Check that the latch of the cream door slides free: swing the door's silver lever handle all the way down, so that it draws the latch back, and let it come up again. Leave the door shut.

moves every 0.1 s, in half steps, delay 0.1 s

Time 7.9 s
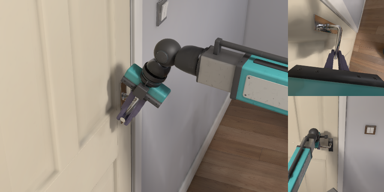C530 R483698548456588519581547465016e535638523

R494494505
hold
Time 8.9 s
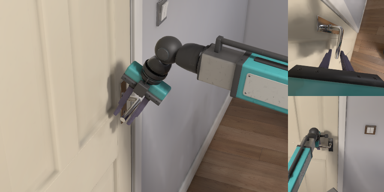C530 R483695548455587519581549467036e536637523

R538434486500500500540
R543428483500500500540
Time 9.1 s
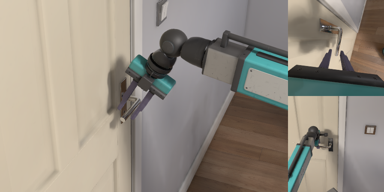C530 R487689546455587519581549467036e539633522

R543428482498500499540
R543430482498500499538
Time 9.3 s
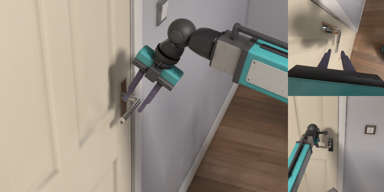C530 R491681545455587519581549467053e543626520

R543432482500500500500
R536446484
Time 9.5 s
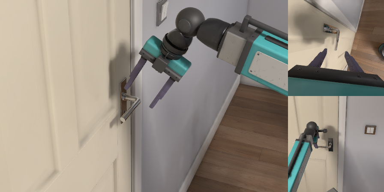C530 R496673543455587518581549467076e547620518

R526462489
R512480495
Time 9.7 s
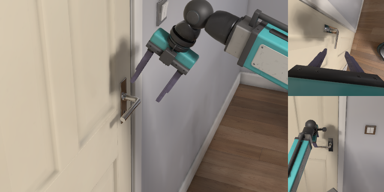C530 R500668541455587519581549467080e552615516

hold
hold
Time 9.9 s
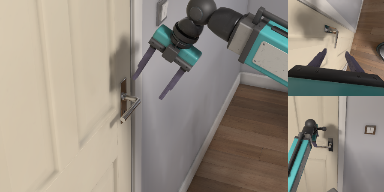C530 R501666541455587519581549467080e553613516

R500502500
hold
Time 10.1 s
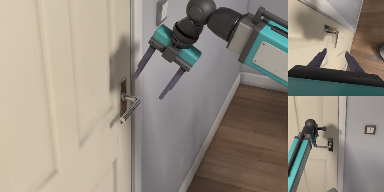C530 R501666541455587518581549467080e553613516

hold
hold
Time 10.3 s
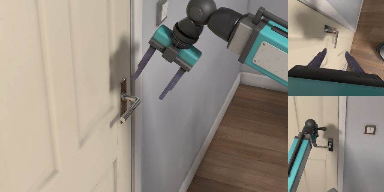C530 R501666541455587518581549467080e553613516

hold
hold
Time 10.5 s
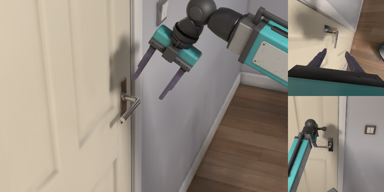C530 R501666541455587518581549467080e553613516

hold
hold
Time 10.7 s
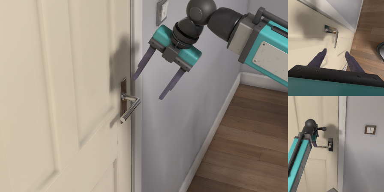C530 R501666541455587518581549467080e553613516

done
